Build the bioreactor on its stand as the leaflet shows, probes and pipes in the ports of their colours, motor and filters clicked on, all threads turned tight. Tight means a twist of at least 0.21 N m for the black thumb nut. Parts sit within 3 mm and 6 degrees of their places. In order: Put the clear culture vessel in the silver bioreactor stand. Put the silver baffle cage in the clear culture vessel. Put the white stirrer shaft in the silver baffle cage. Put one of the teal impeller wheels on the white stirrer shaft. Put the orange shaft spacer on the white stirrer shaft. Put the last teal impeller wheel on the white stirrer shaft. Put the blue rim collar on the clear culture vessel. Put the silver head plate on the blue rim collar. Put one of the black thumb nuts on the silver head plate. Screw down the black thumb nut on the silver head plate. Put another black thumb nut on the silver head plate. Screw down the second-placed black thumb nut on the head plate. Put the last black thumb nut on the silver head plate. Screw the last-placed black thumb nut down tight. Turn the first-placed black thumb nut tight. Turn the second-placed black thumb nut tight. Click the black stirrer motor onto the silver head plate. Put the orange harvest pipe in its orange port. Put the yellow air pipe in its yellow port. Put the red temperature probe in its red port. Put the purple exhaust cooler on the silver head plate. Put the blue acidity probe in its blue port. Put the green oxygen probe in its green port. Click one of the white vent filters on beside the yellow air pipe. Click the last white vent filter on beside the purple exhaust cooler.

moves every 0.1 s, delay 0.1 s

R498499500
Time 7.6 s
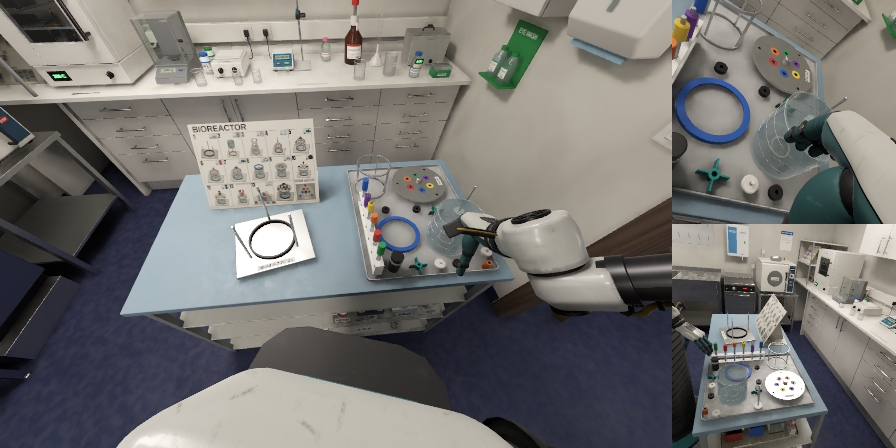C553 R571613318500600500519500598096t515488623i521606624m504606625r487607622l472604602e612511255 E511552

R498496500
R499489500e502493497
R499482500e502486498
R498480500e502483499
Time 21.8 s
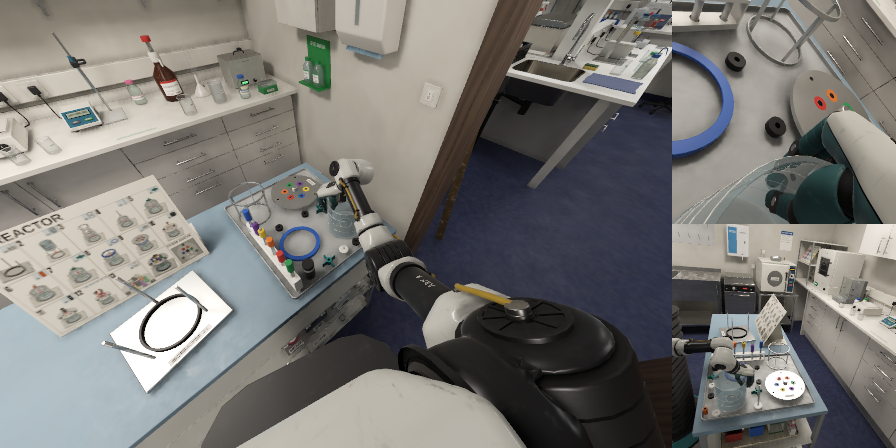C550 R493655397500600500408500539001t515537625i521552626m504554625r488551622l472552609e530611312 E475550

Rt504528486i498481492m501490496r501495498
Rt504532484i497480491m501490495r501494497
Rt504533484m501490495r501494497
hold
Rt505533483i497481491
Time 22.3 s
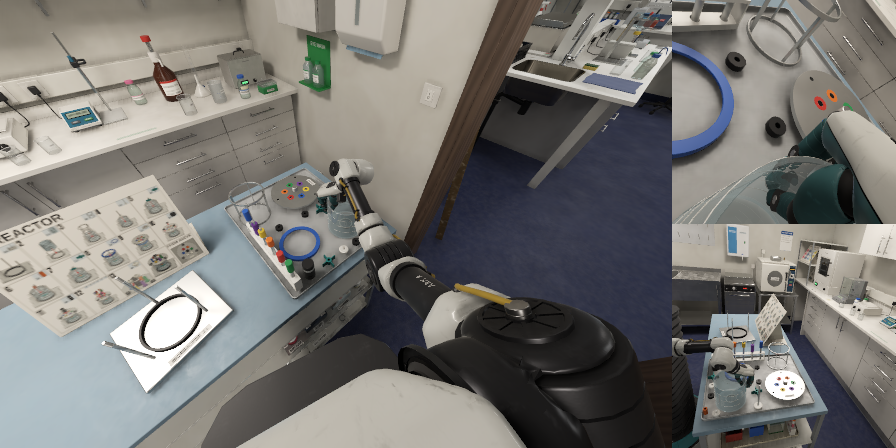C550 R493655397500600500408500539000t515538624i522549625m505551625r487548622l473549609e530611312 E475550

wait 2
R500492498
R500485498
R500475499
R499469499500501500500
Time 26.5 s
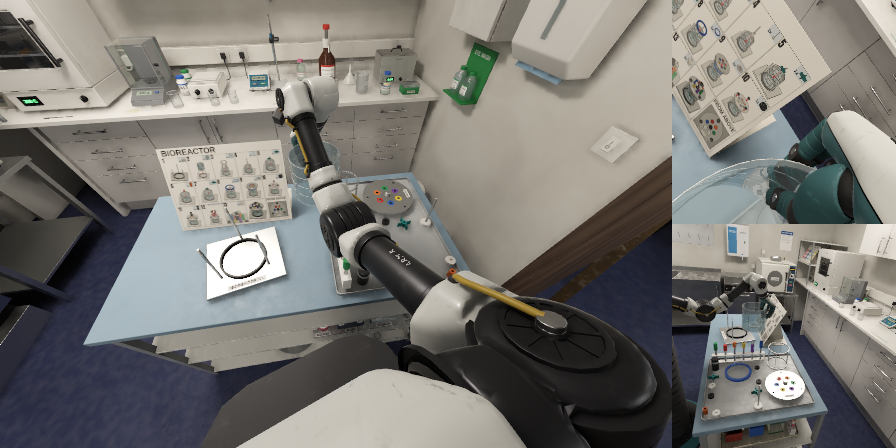C550 R477604398506599484441516579000t516538624i521551626m506550625r489544620l473549609e507589320 E475550

B498498514
B496496527
B494494541
B493492552
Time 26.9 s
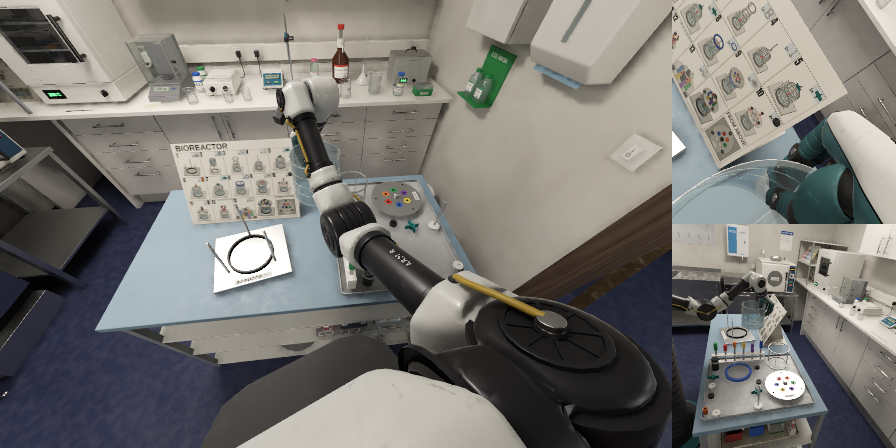C550 R477604398506599484441516579000t516538624i521551626m506550625r489544620l473549609e508589320 E475550

B492490562
B491489569
B490488574
B490488574
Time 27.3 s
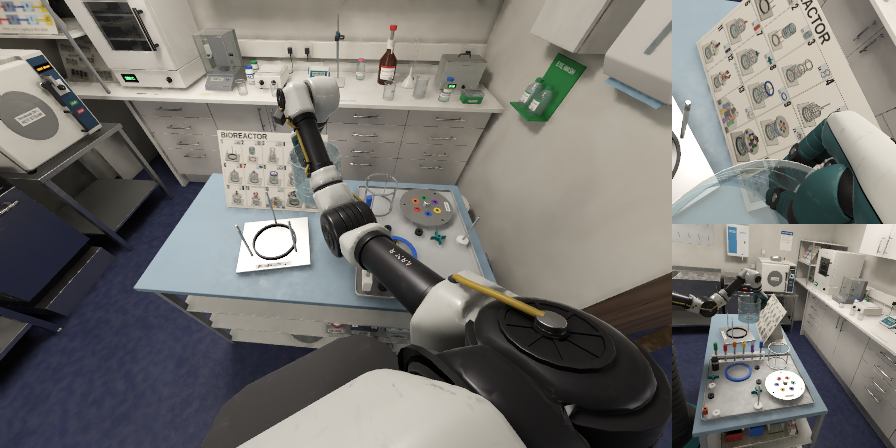C550 R477604399506599484441516579000t516538624i521551626m506550625r489544620l473549609e508589320 E475550

B490488575
B490489570
B491491564
B493492555
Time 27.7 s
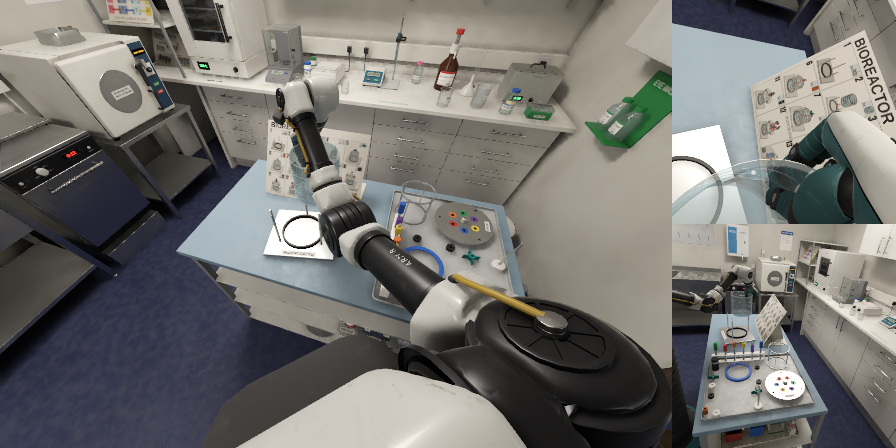C550 R477604399506599484441516579000t516538624i521551626m506550625r489544620l473549609e508589320 E475550

B495493542
B496495529
B498498515
hold
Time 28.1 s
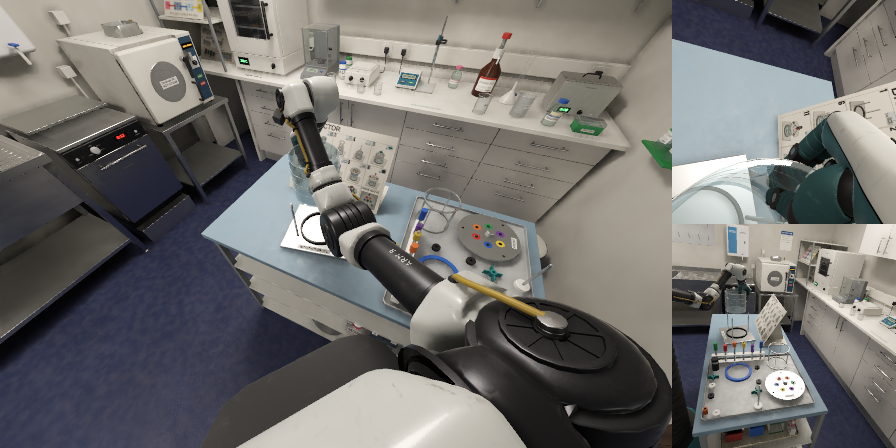C550 R477604399506599484441516579000t516538624i521551626m506550625r489544620l473549609e507589320 E475550

hold
B500500500
R499498498500497500500
R499499498500494500500
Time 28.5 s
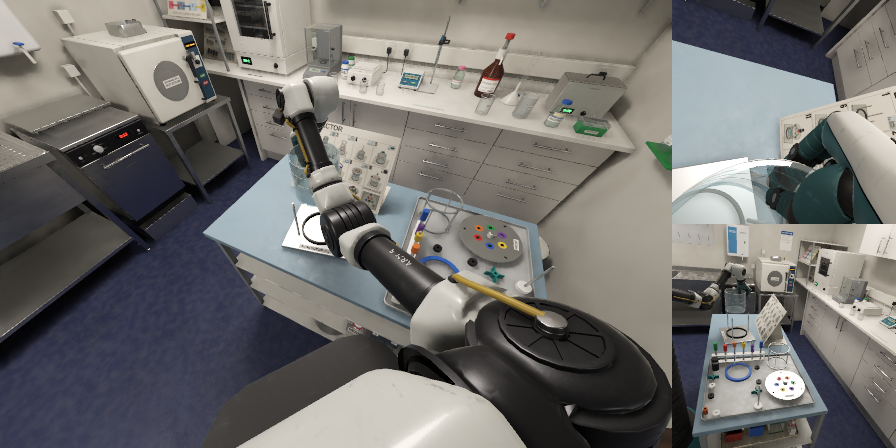C550 R477604399506599484441516579000t516538624i521551626m506550625r489544620l473549609e507589320 E475550

R499501497500491500500
R498505497500489499500
R497519497500492499500
R498533497499495500500
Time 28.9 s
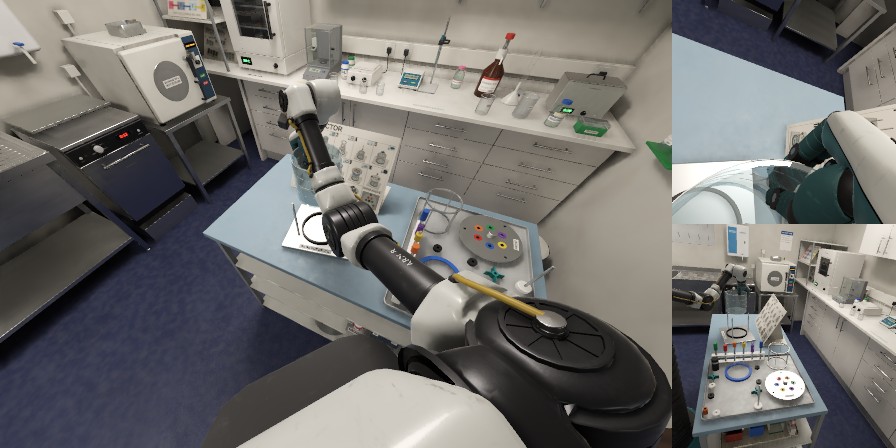C550 R476606398508599486431515571000t516538624i521551626m506550625r489544620l473549609e508589321 E475550

R499541497499498500500
R500541498
R499538498
R499535498
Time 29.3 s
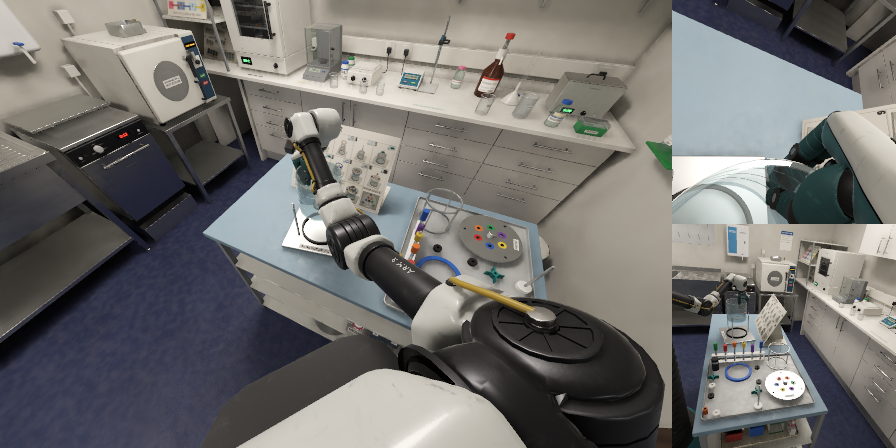C550 R476623398508599486429516569000t516538624i521551626m506550625r489544620l473549609e510596317 E475550

R499531498
R500527498
R500524498
R500520499
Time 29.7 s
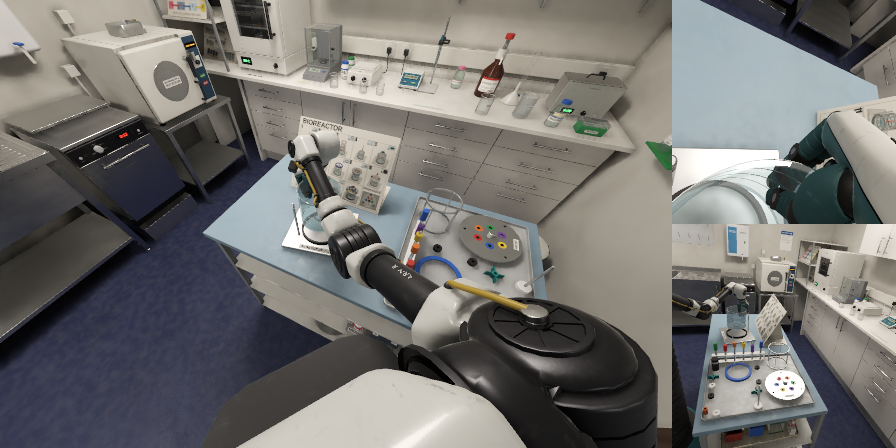C550 R476637398508599486429516569000t516538624i521551626m506550625r489544620l473549609e511600315 E475550

R500518498
R500514498
R499510498
R499506499
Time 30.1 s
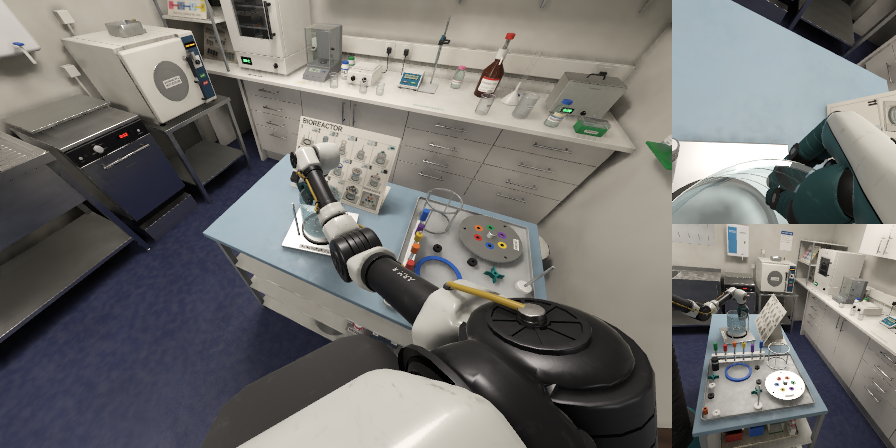C550 R476645398508599486429515569000t516538624i521551626m506550625r489544620l473549609e511602313 E475550

R499502499
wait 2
R500496498
hold
R500498498
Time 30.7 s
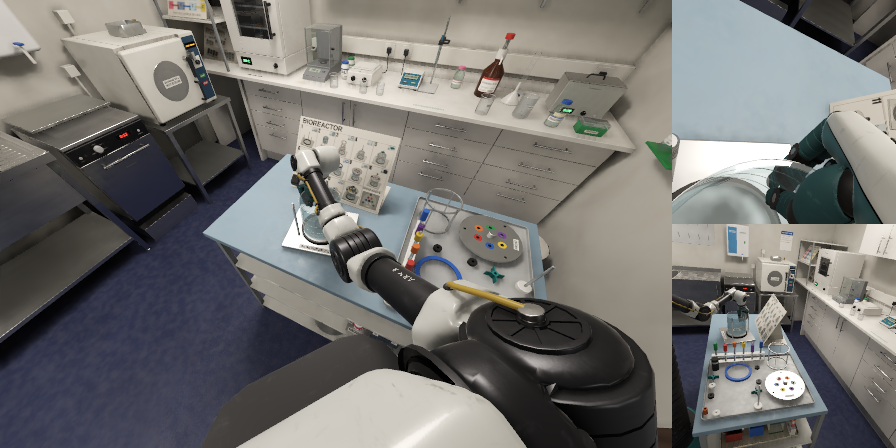C550 R476647398508599486429515569000t516538624i521551626m506550625r489544620l473549609e511602313 E475550

R500499498499500499500
R501500498
hold
R500499499
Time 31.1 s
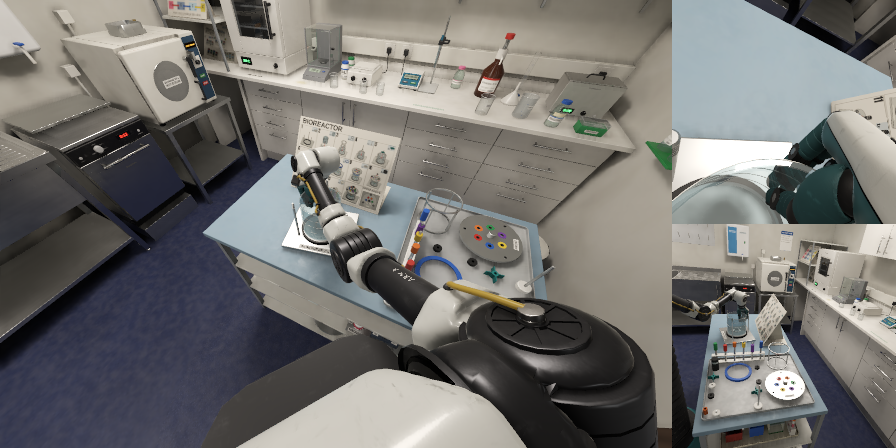C550 R476648398508599486429516569000t516538624i521551626m506550625r489544620l473549609e511602313 E475550

R499500498
R499501498
R499502498
R500503498i498480490r500498499
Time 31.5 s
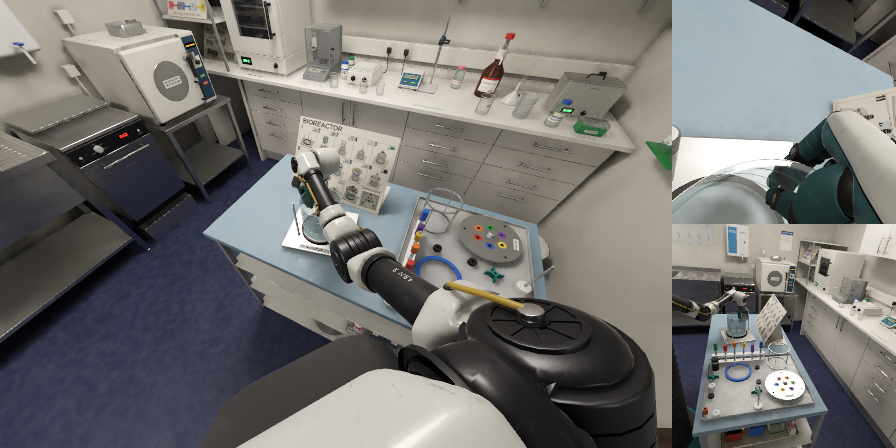C550 R476649398508599486429516569000t516538624i521551626m506550625r489544620l473549609e512603313 E475550

R500503498
R500503498
R500502499
R500502499t502531484i497481491
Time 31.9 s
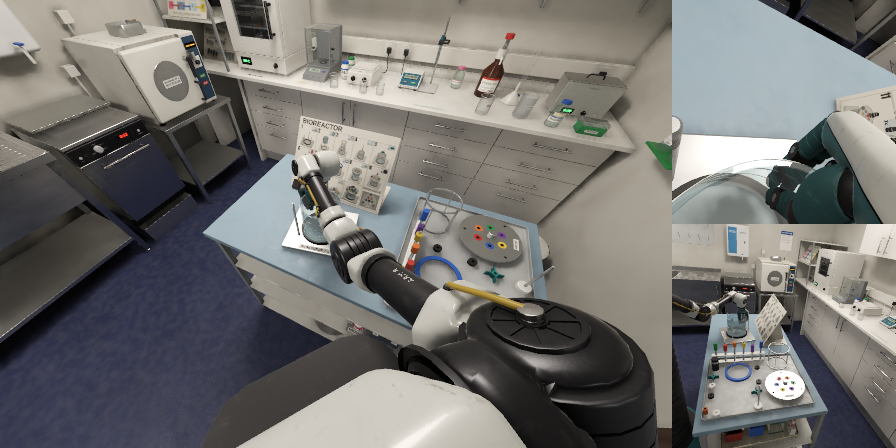C550 R476651398508599486429516569000t516538624i522551626m506550625r488544620l473549609e512603313 E475550

R500502499
R499502498
R499497498i496483492
hold
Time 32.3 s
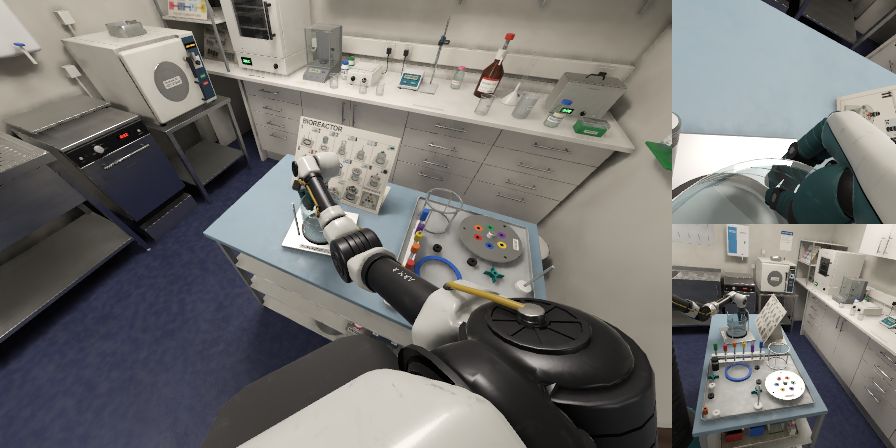C550 R476652399508599486430516569000t516538624i523551626m506549625r488544620l473549609e511602314 E475550

hold
R500497498i495484493
hold
hold
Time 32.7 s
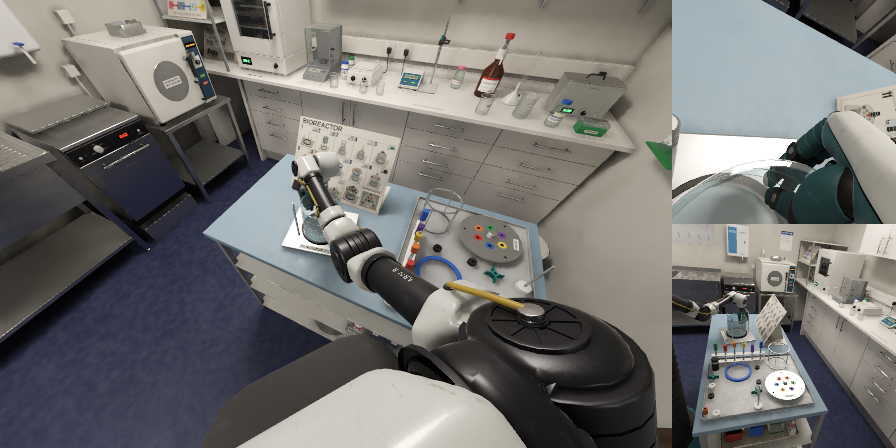C550 R476652398508599486430516569000t517538624i525550626m506550625r488544620l473549609e512603313 E475550

R500498498500500500500t500518493i496492497m499495497
Rt500502500i499499500m500499500r500499500
Rt500498500i500503500m501502500r500502500l500502500
Rt500496500i501505500m501504500r500504500l500504500
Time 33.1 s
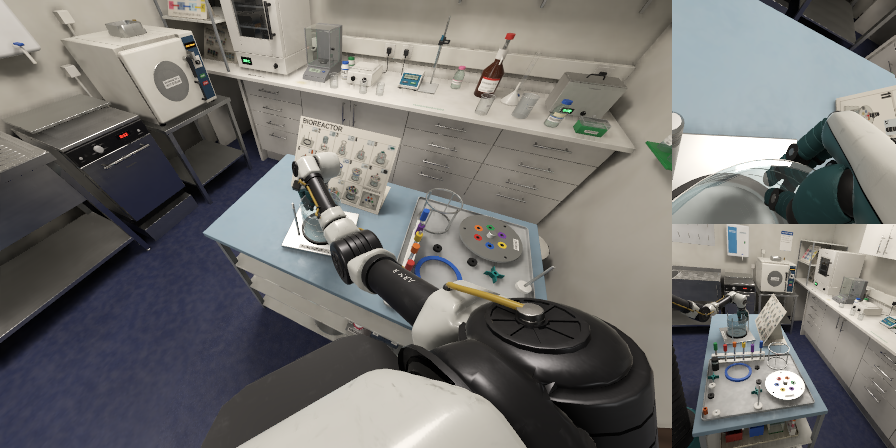C550 R476652398508599486429515569000t517537625i525552626m505550625r488544620l473549609e512603313 E475550

Rt499492499i502511499m501512501r499512500l500511500
Rt499480499i500521499m500516500r499529503l500519501
Rt499485500i498516500m499517500r500523502l499517500
Rt499493500i496510500l500510500
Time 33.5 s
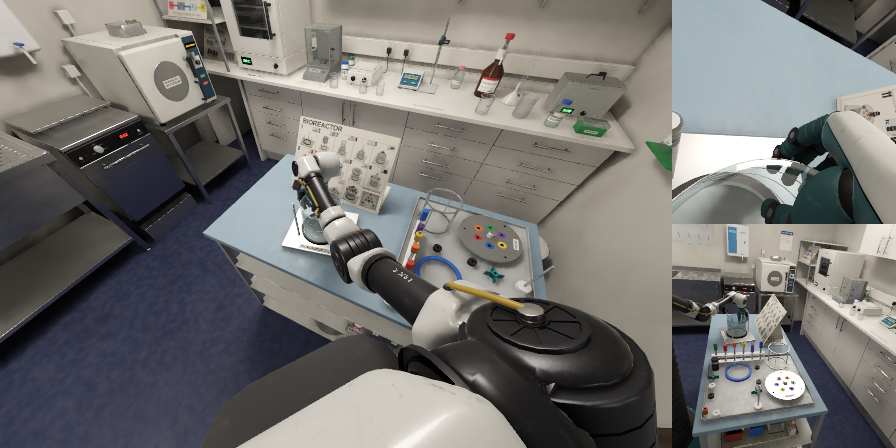C550 R476652398508599486430516569028t516523624i526568625m506565625r487565622l473565610e512603313 E475550

Ri496502500m498505500r500504499l500508499
hold
hold
Rl500501500
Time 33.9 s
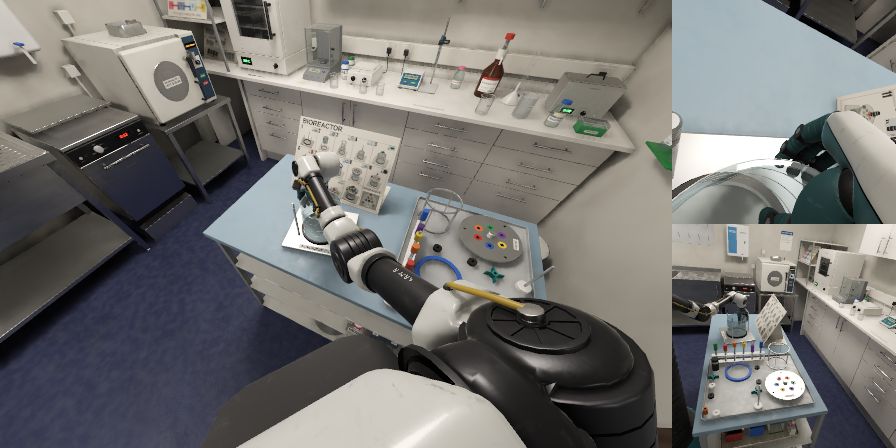C550 R476652398508599486430516569037t515520624i522573625m504572625r487573622l472575609e512603313 E475550

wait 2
R499488498
R499475498
R499460499
R500451499t500504501i499495500m500495500r500495500l500495500
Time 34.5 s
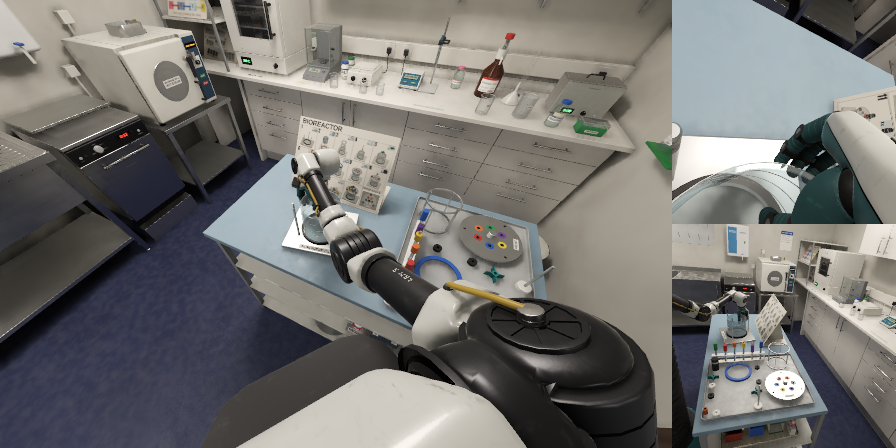C550 R476648398508599486430516569037t515521624i522573625m504572625r487573622l472575609e511603313 E475550

R503443499500501500500
R509442499500502500500t500504500i500496500
R526450501500506501500t500504499i500498500
R544462503501511501500t501511498i500494499m500497499
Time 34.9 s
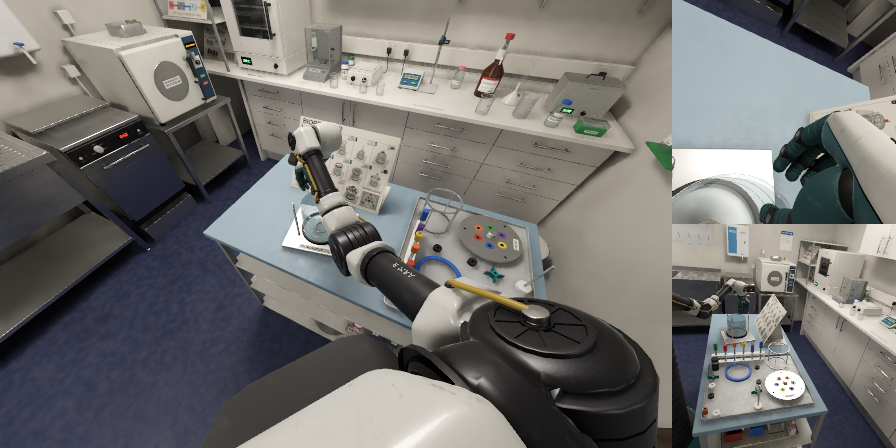C550 R478627398508599486430515570029t515524625i521568625m504567625r487569622l472571609e511599316 E475550

R558473504501515501500t500503500i500498500m500499500
R560480504501515501500t500498501i500501500m500501500
R562486504501515502500t499495501
R561490504501516502500
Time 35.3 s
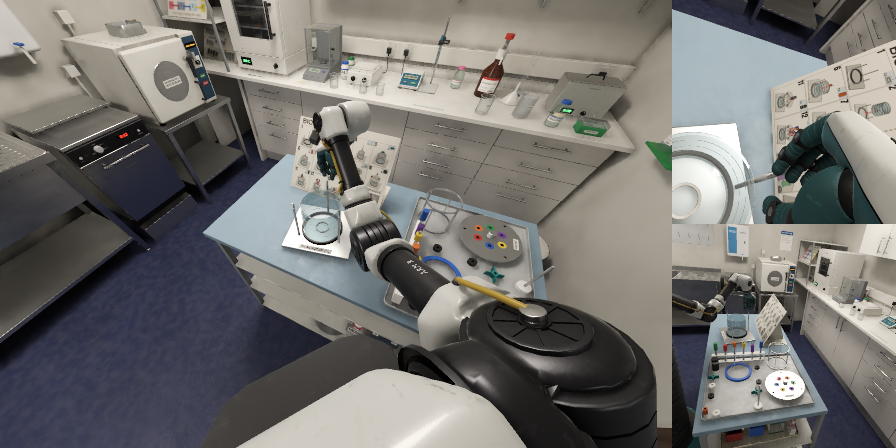C550 R498615400504599487444513582022t515529624i521565625m504566625r487568622l472570609e524601319 E475550

R562493504501516501500
R561496504502516501500
R562500504502516501500
R563503504502516501500
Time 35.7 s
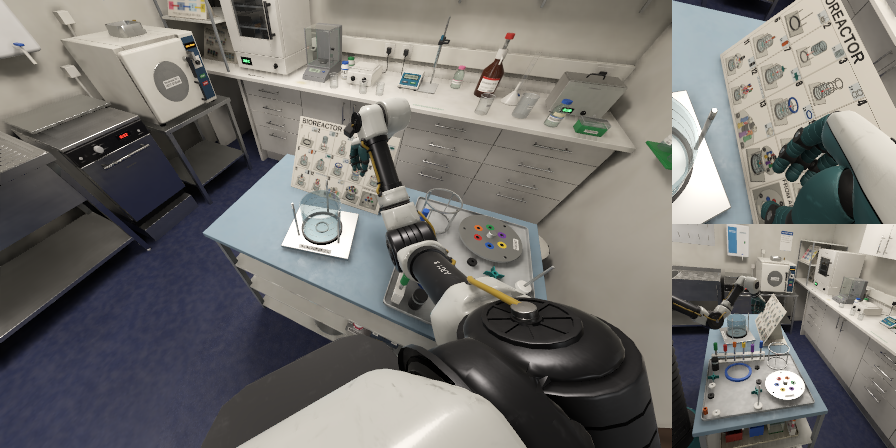C550 R523613402499599489463510592026t515526624i521567625m504568625r487568622l472570609e544603319 E475550

R561505504502515500500
R560508503502516500500
R560511503502516501500
R560513503503515501500
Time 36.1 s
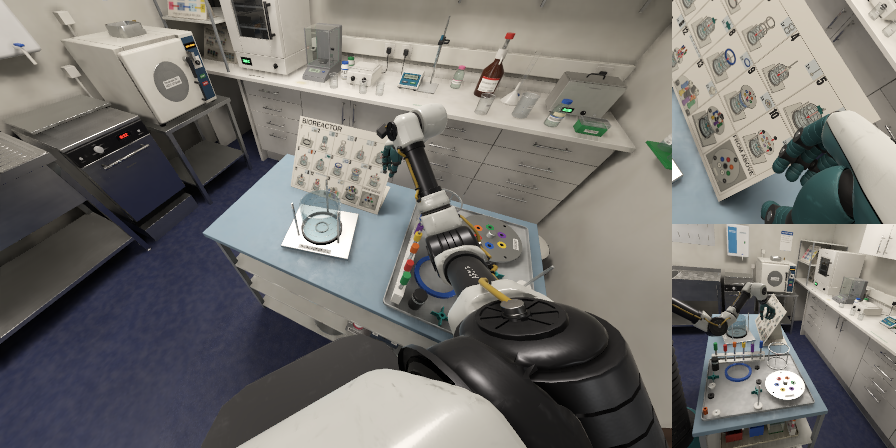C550 R548615405495600492485507599026t515526624i521567625m504568625r487568622l472570609e565602314 E475550

R560514504503515500500
R558514504503515500500
R556514503502515500500
R552513503502514500500
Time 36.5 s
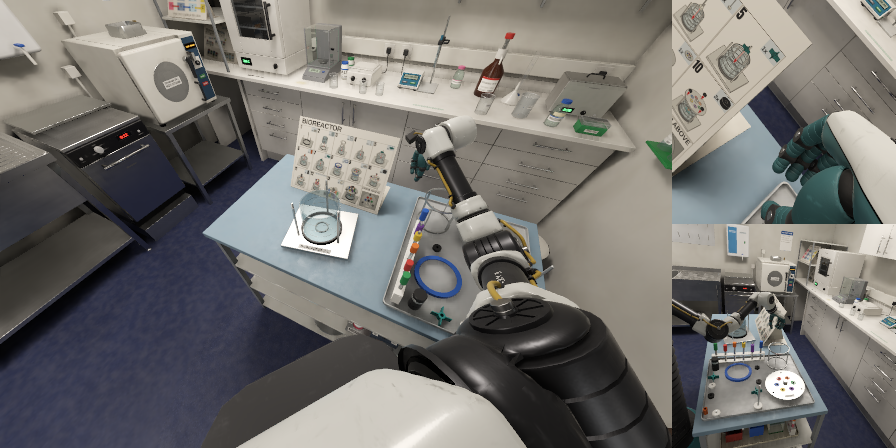C550 R572622407493600497506504600026t515526624i521567625m504568625r487568622l472570609e582598308 E475550

R547512502502512499500
R542510502502511499500
R534508501502509499500
R528506501501508499500
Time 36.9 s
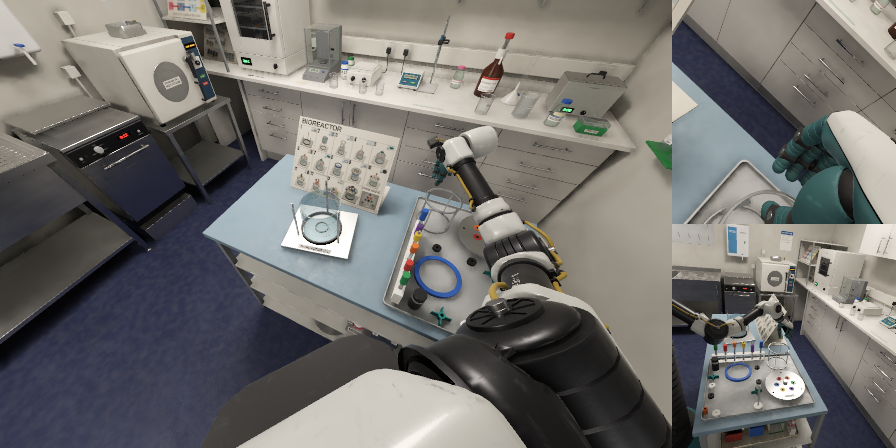C550 R592627409493600500523501597026t515526624i521567625m504568625r487568622l472570609e588594305 E475550

R522505501501506499500
R516503500501504500500
R508500499501502500500
hold
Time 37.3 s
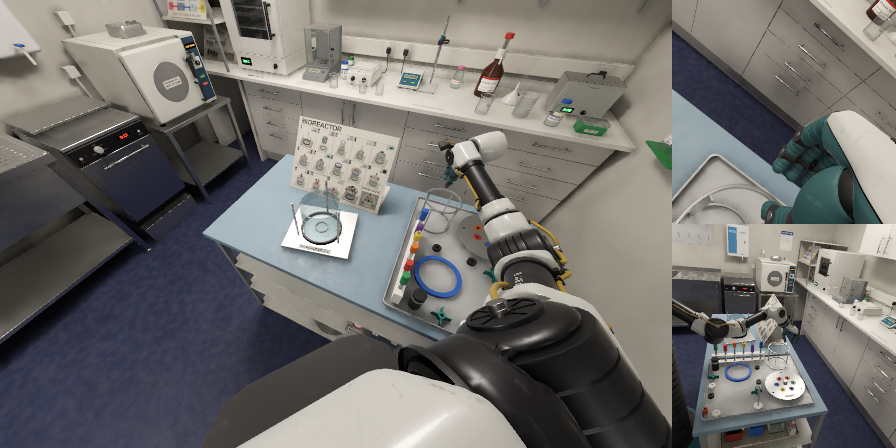C550 R602630410493600502531500595026t515526624i521567625m504568625r487568622l472570609e589593305 E475550

R499498499
hold
hold
hold
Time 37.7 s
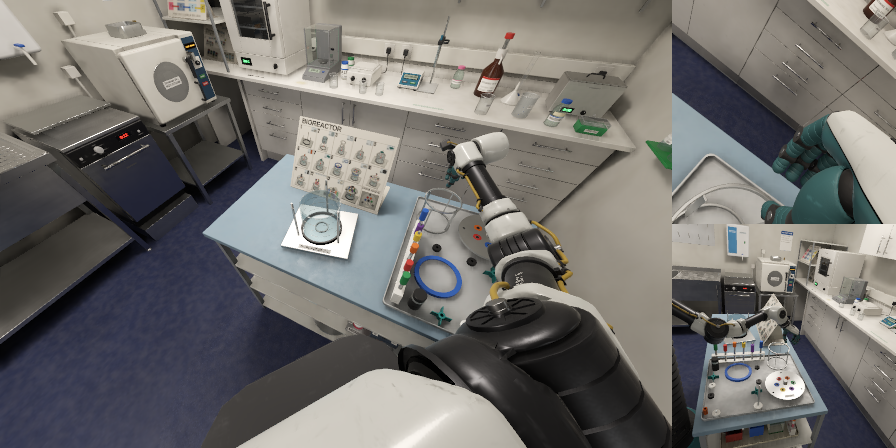C550 R603630410493600503532500595026t515526624i521567625m504568625r487568622l472570609e589593305 E475550

R498504499
R497510500
R497514501
R498513501
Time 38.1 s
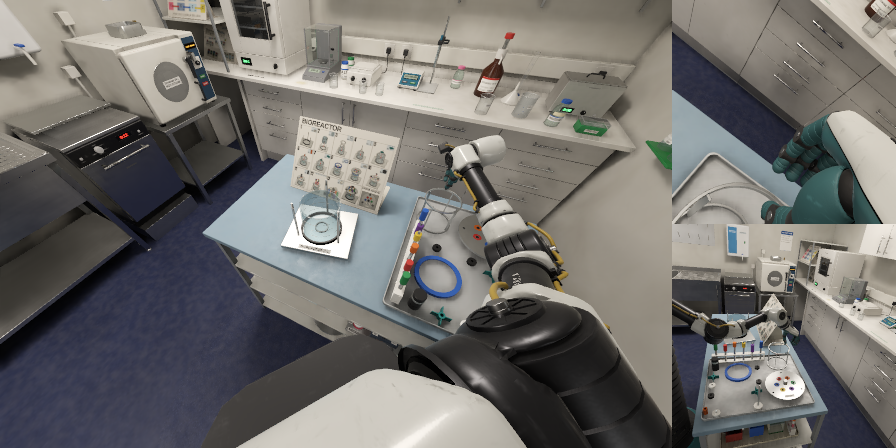C550 R602633410493600503532500595026t515526624i521567625m504568625r487568622l472570609e588594305 E475550

R499512500
R499511498
R499508498
R499505498
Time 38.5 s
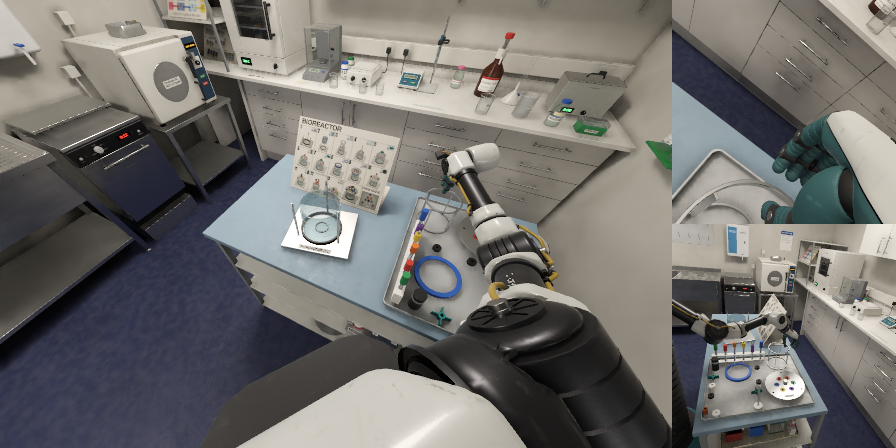C550 R602639411493600503532500595026t515526624i521567625m504568625r487568622l472570609e586596306 E475550

hold
R499499498
hold
Rt500506500i500496500m500495500r500495500l500495500
hold
